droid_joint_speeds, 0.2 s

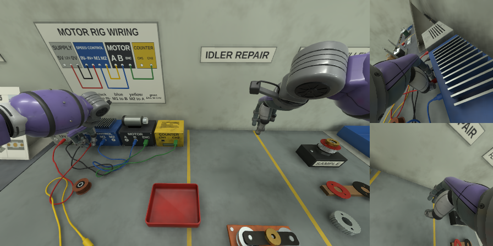R joints 152 75 -110 130 -113 90 -97, 456 -309 193, 0 0 -100, 87 -50 0, 26, tips 15 26 124, 23 67 125, 6 67 125, -10 40 66. L joints 122 31 -113 63 69 -89 117, 637 319 47, 0 0 -100, -13 -99 0, 5, tips 13 -37 124, 21 -58 125, 3 -56 125, -10 -40 63. Torso joints 400. Base. Camera 182 -16 444, 79 -15 -59, -18 -98 0

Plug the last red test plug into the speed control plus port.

[-0.01, -0.01, -0.01, -0.03, 0.00, -0.02, -0.01, 0.73, 0.000, 0.000, 0.000, 0.000, 0.000, 0.000, 0.000, 0.000, 0.000, 0.000, 0.000, 0.000, -0.07, -0.20, 0.04, -0.35, 0.02, 0.04, -0.14, 1.00, 0.000, 0.000, 0.000, 0.000, 0.000, 0.000, 0.000, 0.000, 0.000, 0.000, 0.000, -0.006, 0.000, 0.000, 0.000, 0.00]
